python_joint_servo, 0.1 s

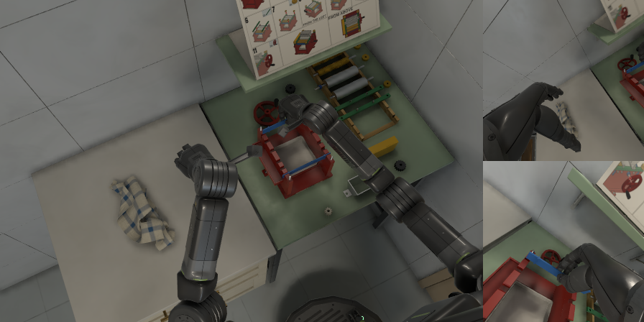R joints 61 7 -22 55 12 -71 20, 712 -181 152, 10 1 -99, 99 -9 10, 0, tips 15 41 123, 24 52 125, 5 53 124, -10 42 56, -22 42 51. L joints 89 22 -48 76 49 -102 36, 596 154 387, 0 0 -100, -100 0 0, 96, tips 15 12 123, 21 -106 124, 4 -106 125, -13 -107 122, -28 -104 102. Torso joints 382. Base. Camera 196 271 1329, 37 -20 -91, -54 -84 -3
right.servo_j([1.064, 0.125, -0.389, 0.969, 0.202, -1.239, 0.348])
right.gripper.move(0.000)
right.move_thumb(0.015, 0.041, 0.123)
right.move_index(0.024, 0.052, 0.125)
right.move_middle(0.005, 0.053, 0.124)
right.move_ring(-0.010, 0.042, 0.056)
right.move_little(-0.022, 0.042, 0.051)
left.servo_j([1.557, 0.383, -0.834, 1.329, 0.856, -1.787, 0.632])
left.gripper.move(0.096)
left.move_thumb(0.015, 0.012, 0.123)
left.move_index(0.021, -0.106, 0.124)
left.move_middle(0.004, -0.106, 0.125)
left.move_ring(-0.013, -0.107, 0.122)
left.move_little(-0.028, -0.104, 0.102)
torso.move(0.382)
base.move(0.000, 0.000, 0.000)

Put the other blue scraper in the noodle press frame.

right.servo_j([1.053, 0.108, -0.397, 0.956, 0.182, -1.203, 0.367])
right.move_thumb(0.022, 0.084, 0.094)
right.move_index(0.017, 0.028, 0.112)
right.move_middle(0.005, 0.032, 0.111)
right.move_ring(-0.011, 0.042, 0.056)
right.move_little(-0.021, 0.041, 0.052)
left.servo_j([1.557, 0.383, -0.833, 1.330, 0.857, -1.787, 0.632])
